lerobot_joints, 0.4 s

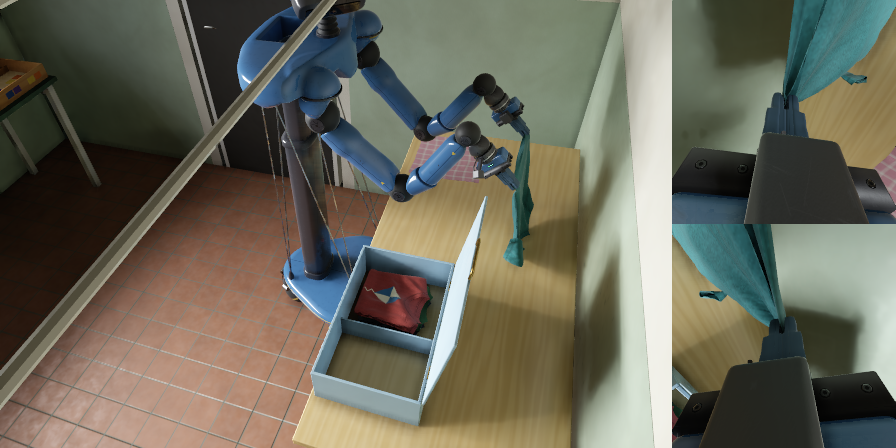R joints -2 41 108 -1 -104 -89, 699 -203 390, 71 0 -70, 70 0 71, 3. L joints -15 43 104 -11 -103 -81, 699 88 389, 71 0 -71, -71 -1 -71, 3. Torso joints 657. Base. Camera 683 -1527 1469, -29 65 -70, 93 35 -7
{"right_j1.pos": -1.5, "right_j2.pos": 41.4, "right_j3.pos": 107.9, "right_j4.pos": -1.2, "right_j5.pos": -104.2, "right_j6.pos": -89.3, "right_grip.pos": 4, "left_j1.pos": -15.3, "left_j2.pos": 43.1, "left_j3.pos": 103.8, "left_j4.pos": -10.9, "left_j5.pos": -102.7, "left_j6.pos": -81.0, "left_grip.pos": 3, "t1.pos": 656.7, "forward.pos": 0.0, "left.pos": 0.0, "turn_left.pos": 0.0}

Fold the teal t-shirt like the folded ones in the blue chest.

{"right_j1.pos": -1.6, "right_j2.pos": 32.0, "right_j3.pos": 118.1, "right_j4.pos": -0.9, "right_j5.pos": -107.7, "right_j6.pos": -89.0, "right_grip.pos": 1, "left_j1.pos": -17.0, "left_j2.pos": 34.0, "left_j3.pos": 114.0, "left_j4.pos": -11.8, "left_j5.pos": -106.7, "left_j6.pos": -80.4, "left_grip.pos": 1, "t1.pos": 656.8, "forward.pos": -0.1, "left.pos": 0.0, "turn_left.pos": 0.0}
